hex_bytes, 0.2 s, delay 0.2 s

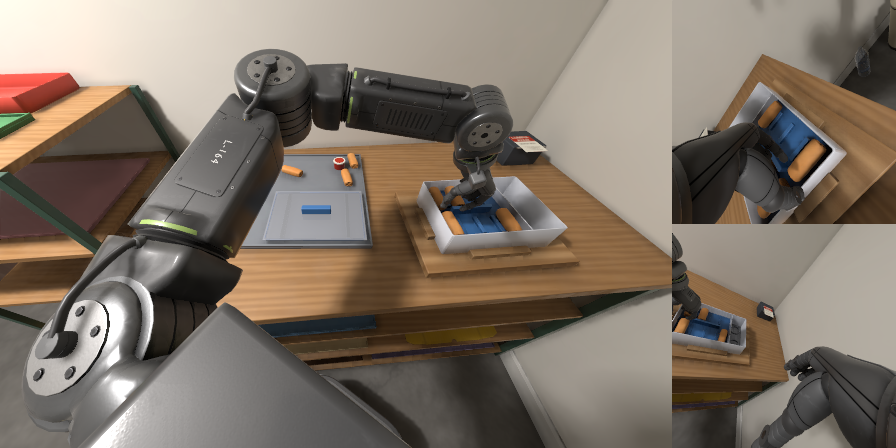R 453 79 40, 0 100 0, 54 0 84, 81, tips 13 -10 103, 18 89 104, 3 90 105, -11 90 102, -24 88 86. L 258 338 352, -26 95 16, -97 -26 -4, 22, tips 13 -15 104, 13 -63 106, 6 -38 54, -9 -36 48, -18 -35 44. Base. Head 33 48. Camera 468, 0 75 66, 100 0 0

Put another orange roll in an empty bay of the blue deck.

8068017FF80080080000080080080080080080080080080080080080080080080074AA388A884F794870BF68008008008008008007F380481A8008118077F37EE803800800800800800
